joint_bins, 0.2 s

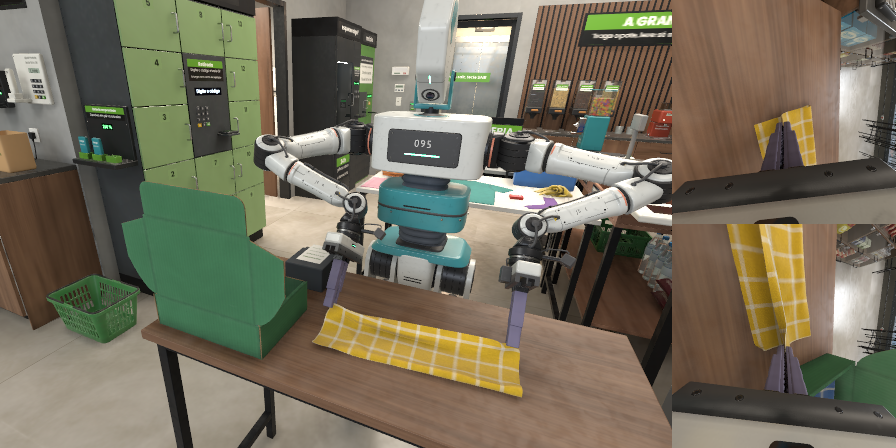R joints 87 34 -114 121 36 -73 -156, 488 -119 46, 59 1 -80, 79 -20 58, 2. L joints 82 74 -112 133 28 -59 -5, 445 296 45, 59 1 -81, 80 7 59, 2. Torso joints 402. Base. Camera 1186 205 558, -85 -38 -36, -42 91 2

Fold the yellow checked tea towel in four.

125 128 125 129 122 127 129 4 122 129 126 130 117 129 135 2 128 128 128 128
